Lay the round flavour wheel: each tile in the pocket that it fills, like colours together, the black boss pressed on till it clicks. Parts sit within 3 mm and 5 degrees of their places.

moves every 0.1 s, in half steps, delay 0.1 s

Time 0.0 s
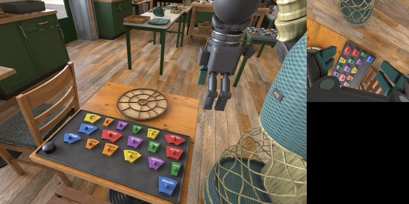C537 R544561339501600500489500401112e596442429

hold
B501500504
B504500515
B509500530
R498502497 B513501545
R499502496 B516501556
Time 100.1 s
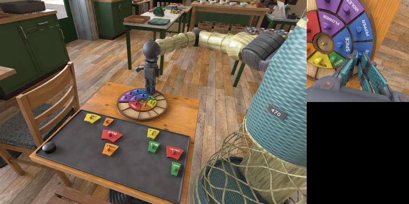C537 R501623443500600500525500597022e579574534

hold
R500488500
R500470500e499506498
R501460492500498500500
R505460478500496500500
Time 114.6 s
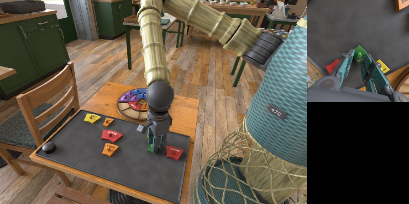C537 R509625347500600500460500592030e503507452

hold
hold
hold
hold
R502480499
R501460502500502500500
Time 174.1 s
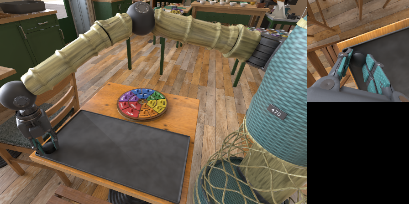C537 R405625342500600500579500561039e491527416

R503460500
R509448508
R522452518e510466535
R538460536e514464563
R558472551
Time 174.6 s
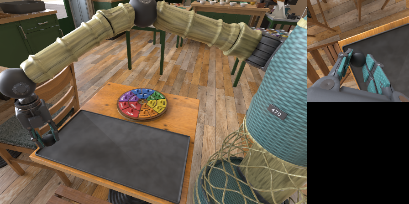C537 R410614346500600500579500561039e494518424

R573478567
R584482574
R589490580e538468610
R590498582e540480609
R590502582e543484603
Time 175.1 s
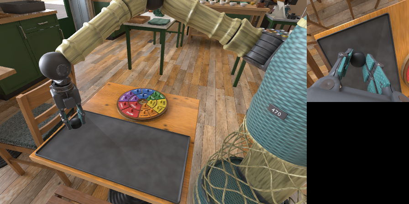C537 R432611366499600500579501561039e504508453

R590500579e548486600
R590500579e551492600
R590500582e555498599
R589500580e558506599
R589500580e562512599
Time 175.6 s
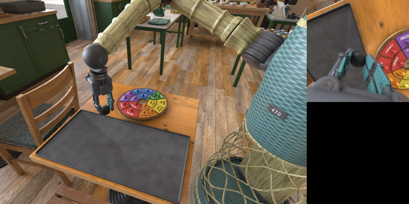C537 R456611388499600500579501561039e519506481

R589500580e567518598
R590500582e572534601
R589500580e577550605
R587502579
R578502571
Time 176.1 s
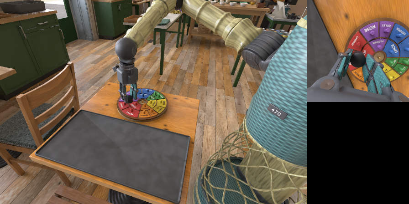C537 R480611410499600499579501561039e540518509

R567502559
R548510541
R529520523
R513530513
R505532503
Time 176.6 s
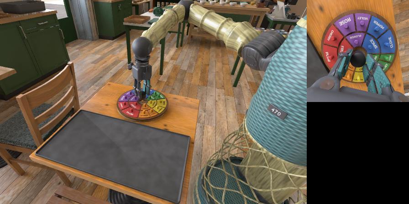C537 R491613419500600500579500561039e551530521

R503524500
R500510500
R500502500
hold
hold
hold
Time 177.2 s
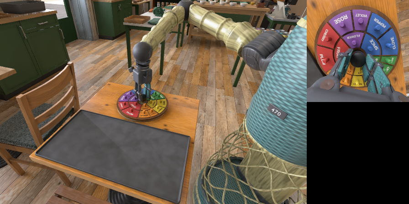C537 R492618420500600500579500561039e551531521

hold
R500502497
R502506496
R503510498
R503514500
R500516500
R502518499
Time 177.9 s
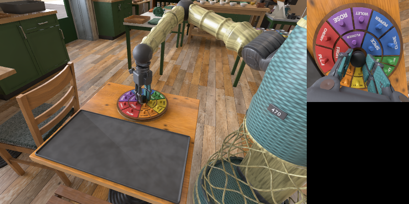C537 R492621420500600500579500561039e550531520

R502510499
hold
hold
R502504499e501512504
R502510499e500510503
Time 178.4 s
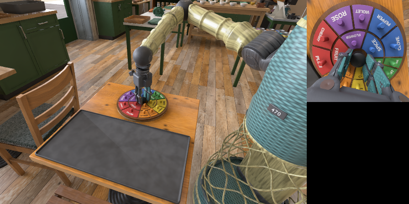C537 R492623420500600500579500561039e549532520

R502514499e497504500
R502518499e497502500
R502518499e497502500
R503516500499500498500
hold
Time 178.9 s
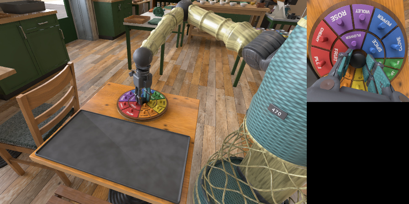C537 R492624420500600501579500561039e549532520

hold
R502506499
R502502499
R502498499
R502494499
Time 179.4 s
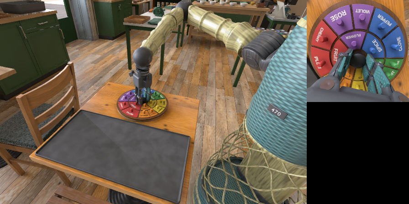C537 R492624420500600500579500561039e549533520

hold
hold
hold
R502500499
R502502499500500500510
R502504499500500500507
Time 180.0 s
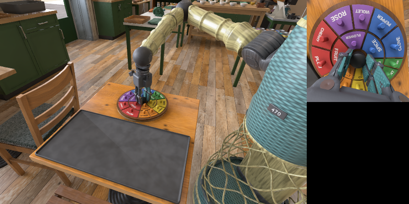C537 R492623420500600500579500561039e549533520

R502502499
hold
R502496499
R502482499
R500468500
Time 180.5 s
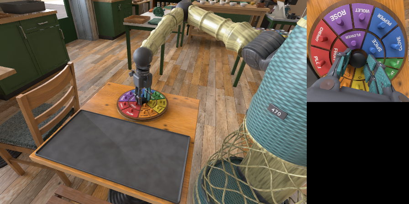C537 R492623420500600500579500561046e550533520

R500470500
R502484499
R500494497
hold
R500498500
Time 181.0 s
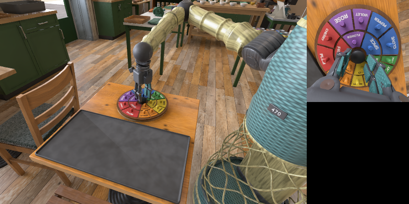C537 R492618420500600500579500561046e551532521

R500498500500500500464
hold
hold
hold
R502500499
